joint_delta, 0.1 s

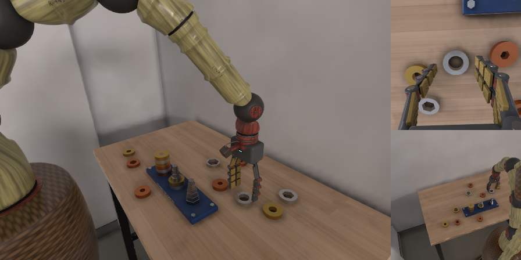R joints 36 35 31 75 1 39 -19, 551 -379 51, 0 1 -100, 31 95 1, 76. Torso joints 324. Base. Camera 3 -643 533, 70 58 -41, 62 -79 -6

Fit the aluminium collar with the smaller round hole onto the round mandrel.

R500502501499499496501500
